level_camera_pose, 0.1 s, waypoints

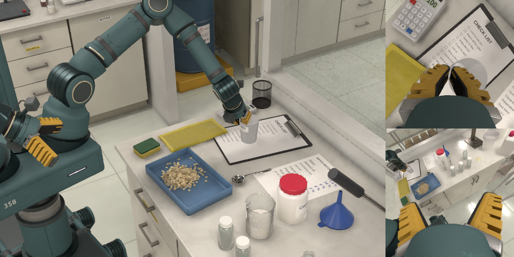R -345 736 1010, 80 60 11, 10 4 -99, 87. L 124 1051 1545, 28 89 36, 85 -5 -53, 1. Camera 1127, -2 57 82, 100 4 0
R414684502580560511510504401087 L531763636528589536585495447001

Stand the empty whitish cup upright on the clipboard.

L531763636528589536585495447032
